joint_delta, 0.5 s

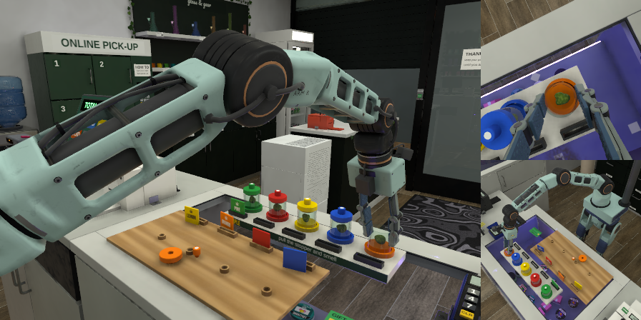R joints 19 59 20 51 -21 56 8, 764 -130 75, 28 -5 -96, -16 -99 0, 48. Torso joints 432. Base. Camera 53 -353 420, 72 65 -25, 67 -74 -1

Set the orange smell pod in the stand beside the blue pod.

R500499499506499493502515
